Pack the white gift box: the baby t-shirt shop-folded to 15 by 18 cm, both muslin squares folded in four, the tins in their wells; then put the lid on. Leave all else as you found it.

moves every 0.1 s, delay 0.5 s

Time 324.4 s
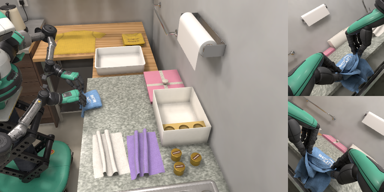C540 R417710484539587529579452539000t516537624i522551626m503550626r488546622l472549609e369670376 L409709512546587483414548517000t518462626i525448626m502450626r488453622l472451609e344664606

R499502500 L499502500
L500501500
hold
hold
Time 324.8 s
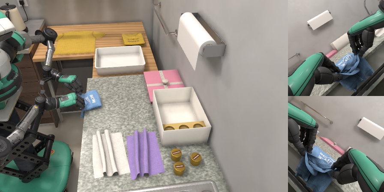C540 R415713484547582531574444536000t516537624i522551626m503550626r488546622l472549609e365674375 L408712511554582483419557515000t517461626i522447627m502450627r488453622l472451609e342669605

hold
hold
hold
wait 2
R501498500500500501500 L501498500500500501500
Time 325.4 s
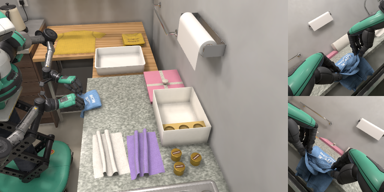C540 R415714484550581532573441535000t516537624i522552626m503550626r488546622l472549609e365675375 L407713511556581483420559515000t517461626i522447627m502450627r488453622l472451609e342671605

R502496500500500502500 L503497500500500503500
R504494501499500504500 L505495501500501504500
R506493501498499506500 L506493502500501506500
R507491501498499507500 L508491502500502507500
R509489501498499508500 L511489502500502509500
R511488502497499509500 L514488503501502510500e507481501
R513487502497499509500 L515487503501502510500t501469488i497518493m503509495e507480501
R516486502497499509500 L518486504500502509500t500471488i497517493e507482498
